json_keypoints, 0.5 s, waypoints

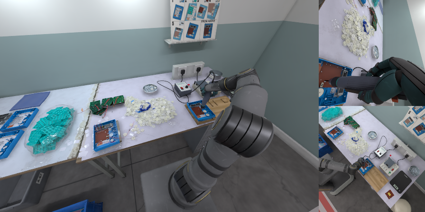R 403 -281 178, 36 -29 -89, 64 77 1, 31, tips 14 15 105, 21 58 106, 6 58 105. Base. Head -17 45. Camera 17 134 573, 68 -21 -71, -29 -96 0
{"arm": {"points": [359.3, -246.5, 284.1, 386.7, -300.6, 177.4, 419.0, -261.7, 178.0], "thumb": [13.7, 14.9, 105.0], "index": [20.9, 58.1, 105.6], "middle": [5.7, 58.1, 105.4]}, "base": [0.0, 0.0, 0.000], "head": [-0.298, 0.787]}

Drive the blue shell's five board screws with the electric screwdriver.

{"arm": {"points": [359.0, -246.3, 290.8, 391.3, -294.7, 184.4, 414.1, -267.2, 184.8], "thumb": [15.0, 36.0, 99.9], "index": [19.3, 48.8, 103.0], "middle": [5.3, 47.8, 101.5]}}
